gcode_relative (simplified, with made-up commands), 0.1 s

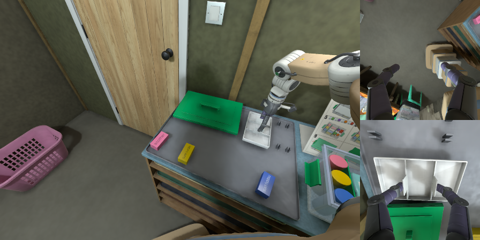R 438 -547 67, 1 0 -100, -71 70 0, 65, tips 0 -42 146, 0 40 146. L 369 349 384, 0 0 -100, 0 -100 0, 91, tips 0 54 146, 0 -53 147. Base. Head -18 46. Camera 98 -26 596, 66 -21 -72, -31 -95 0

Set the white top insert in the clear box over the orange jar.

T1 G91 G1 X-12.4 Y11.7 Z15.5 A0.0 B0.0 C0.5 S50.5
T2 G91 G1 X-0.4 Y-0.3 Z0.2 A0.0 B0.0 C0.0 S91.7
